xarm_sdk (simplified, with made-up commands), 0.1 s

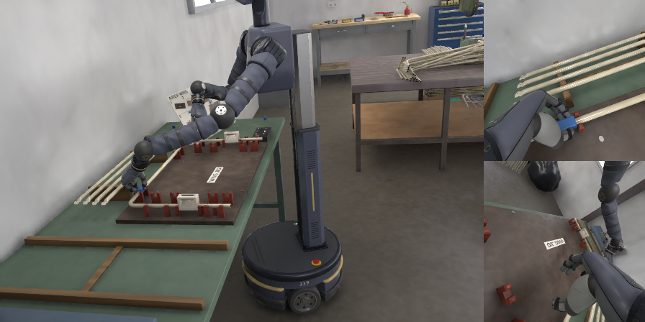R 381 -29 946, 25 9 -96, -13 99 6, 50, tips 15 14 124, 24 79 125, 6 79 125, -10 40 66, -21 39 60. L 658 323 866, -19 -31 -93, -96 28 10, 18, tips 15 -29 125, 24 -60 126, 6 -62 125, -10 -43 56, -22 -42 51. Base. Camera 400 1929 1562, -9 -92 -37, -98 14 -11
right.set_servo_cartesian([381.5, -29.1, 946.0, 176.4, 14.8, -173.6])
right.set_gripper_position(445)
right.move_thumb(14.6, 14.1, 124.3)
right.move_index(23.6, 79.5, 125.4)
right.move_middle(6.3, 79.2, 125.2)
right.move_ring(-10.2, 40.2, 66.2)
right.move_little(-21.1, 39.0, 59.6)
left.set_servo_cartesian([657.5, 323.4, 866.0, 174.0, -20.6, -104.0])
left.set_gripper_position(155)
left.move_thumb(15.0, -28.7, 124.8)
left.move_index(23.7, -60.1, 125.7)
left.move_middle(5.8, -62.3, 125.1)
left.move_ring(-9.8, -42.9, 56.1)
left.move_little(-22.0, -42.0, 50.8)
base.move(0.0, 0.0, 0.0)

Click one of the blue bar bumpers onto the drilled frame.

right.set_servo_cartesian([381.6, -29.0, 945.9, 176.4, 14.8, -173.6])
right.set_gripper_position(443)
right.move_thumb(14.7, 13.7, 124.3)
right.move_index(23.5, 79.5, 125.4)
right.move_middle(6.2, 79.7, 125.2)
right.move_ring(-10.3, 40.0, 65.6)
right.move_little(-21.6, 38.7, 59.6)
left.set_servo_cartesian([657.6, 323.4, 864.9, 174.0, -20.6, -104.0])
left.set_gripper_position(9)
left.move_thumb(21.0, -69.7, 104.8)
left.move_index(19.7, -36.1, 114.7)
left.move_middle(4.8, -45.3, 117.1)
left.move_ring(-9.8, -42.9, 57.1)
left.move_little(-21.9, -41.2, 51.7)
